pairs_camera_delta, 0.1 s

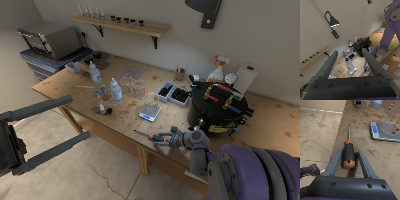R 49 216 732, -71 18 68, 44 -64 63, 52. L -160 37 276, 78 -38 50, 54 81 -23, 80. Camera 695, 0 -70 -72

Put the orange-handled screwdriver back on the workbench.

R: position x=+5 y=-6 z=-10 rotation rx=+0.1 ry=-0.1 rz=+0.0
